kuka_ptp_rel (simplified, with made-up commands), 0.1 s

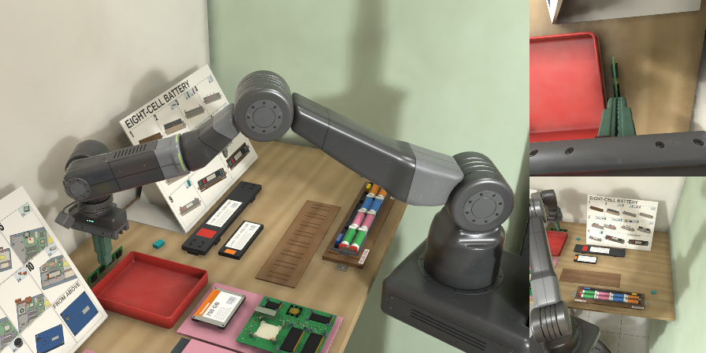R joints -41 72 33 0 75 -66, 657 426 50, 0 0 -100, 96 28 0, 1. Torso joints 456. Base. Camera -291 1043 842, 56 -67 -49, -77 -64 -1

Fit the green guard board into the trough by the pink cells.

PTP_REL {A1 0.39, A2 -2.42, A3 4.14, A4 0.00, A5 -1.73, A6 -0.39}
GRIP(0.4)
